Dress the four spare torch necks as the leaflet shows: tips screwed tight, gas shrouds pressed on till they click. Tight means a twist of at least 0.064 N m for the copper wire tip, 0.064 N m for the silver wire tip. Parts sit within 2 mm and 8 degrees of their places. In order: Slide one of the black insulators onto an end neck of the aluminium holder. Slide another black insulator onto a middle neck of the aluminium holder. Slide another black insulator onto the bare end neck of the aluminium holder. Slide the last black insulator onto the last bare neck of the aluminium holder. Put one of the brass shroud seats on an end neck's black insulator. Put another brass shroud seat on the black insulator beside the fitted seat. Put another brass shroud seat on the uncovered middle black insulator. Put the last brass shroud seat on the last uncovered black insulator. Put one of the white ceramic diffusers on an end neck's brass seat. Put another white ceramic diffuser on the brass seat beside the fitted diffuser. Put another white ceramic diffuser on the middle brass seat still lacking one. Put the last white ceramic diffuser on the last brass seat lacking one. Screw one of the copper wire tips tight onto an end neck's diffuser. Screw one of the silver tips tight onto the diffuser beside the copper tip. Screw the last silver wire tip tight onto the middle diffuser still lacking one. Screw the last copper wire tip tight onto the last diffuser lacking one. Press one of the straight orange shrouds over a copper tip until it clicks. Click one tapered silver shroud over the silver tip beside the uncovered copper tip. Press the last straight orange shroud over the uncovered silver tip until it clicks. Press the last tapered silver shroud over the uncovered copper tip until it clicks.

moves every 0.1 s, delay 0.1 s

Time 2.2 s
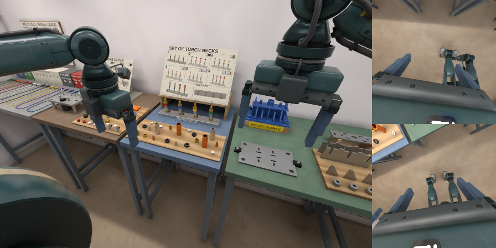C534 R539551313499600500588500452110e590524266 L451568333500600500588500452110e386520297 E529534

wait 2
B501503500
B503506501
B504508502
B505510502
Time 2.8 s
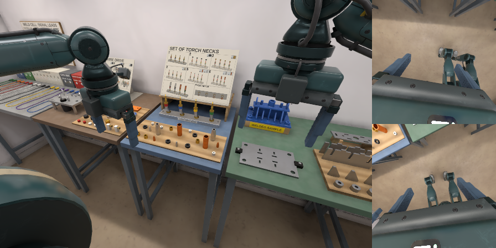C534 R539551313500600500588500452110e590524265 L451568333500600500588500452110e386520297 E529534

B507513502
B508516503
B509518504
B510521504
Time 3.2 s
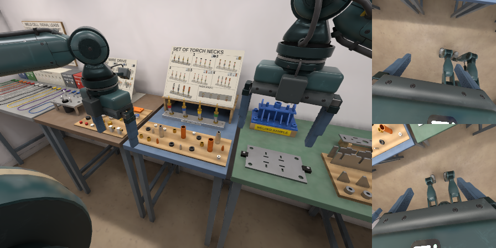C534 R539551313500600500588500452110e590524265 L451568333500600500588500452110e386520297 E529534

B511523504
B512525505
B513526505
B515529505
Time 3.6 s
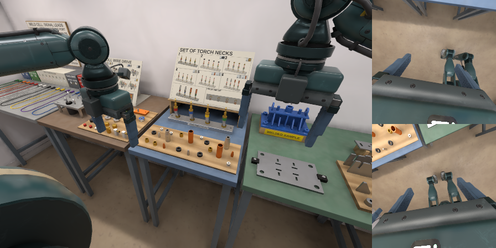C534 R539551313500600500588500452110e590524266 L451568333500600500588500452110e386520297 E529534

B515531506
B516532506
B517533506
B517535507
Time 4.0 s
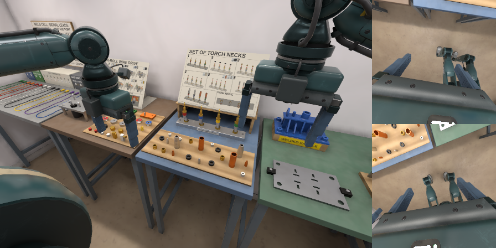C534 R539551313500600500588500452110e590524266 L451568333500600501588500452110e386520297 E529534

B517536507
B518537507
B519538507
B520539508
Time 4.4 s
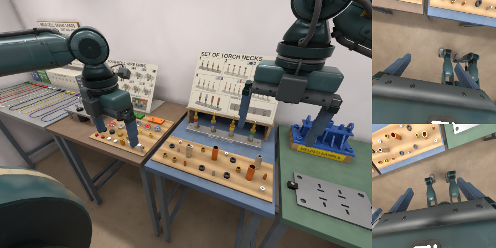C534 R539551313500600500588500452110e590524266 L451568333500600500588500452110e386520297 E529534

B520540508
B519540507
B519540507
B519540508
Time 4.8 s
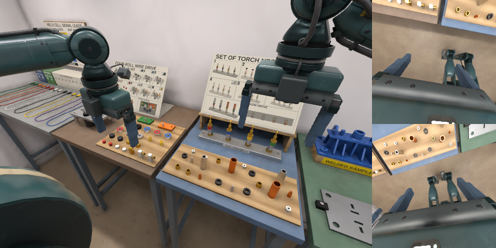C534 R539551313500600500588500452110e590524266 L451568333500600500588500452110e386520297 E529534

B520539508
B520539507
B519539507
B518538507
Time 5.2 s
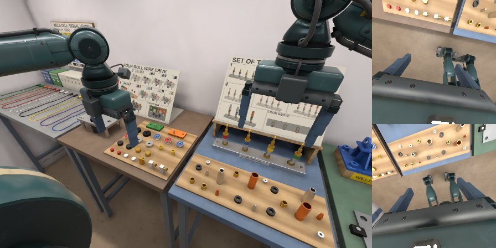C534 R539551313499600500588500452110e590524265 L451568333500600500588500452110e386520297 E529534

B518537507
B518536507
B517535507
B516533506
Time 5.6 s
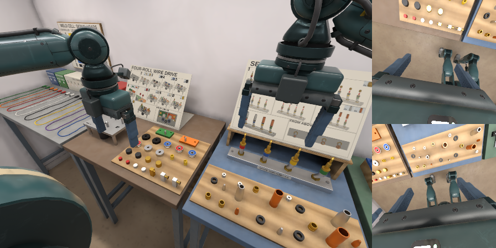C534 R539551313500600500588500452110e590524265 L451568333500600500588500452110e386520297 E529534

B516532506
B515530506
B514528506
B513526505
